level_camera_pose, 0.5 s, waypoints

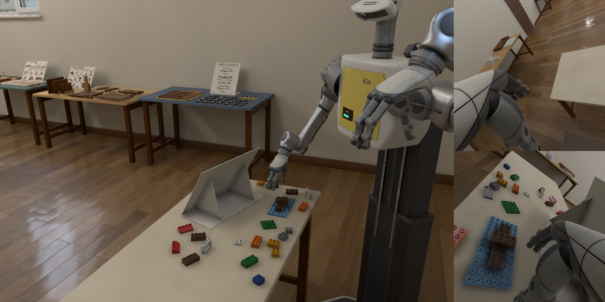R 245 830 1759, 0 100 -1, -68 -1 -73, 87, tips 10 0 134, 26 102 136, 7 103 135, -11 44 71. L 317 250 749, 0 100 0, 95 0 32, 104, tips 9 10 133, 25 -112 135, 6 -113 135, -11 -113 131. Base. Camera 917, -1 34 94, 100 2 0
R561708690500600499432499427087t500500500i500500500m500500500r500500500 L579562437500600500595500532104t500500500i500500500m500500500r500500500 B500500500

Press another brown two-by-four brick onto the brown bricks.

R558714725500600500404500473087
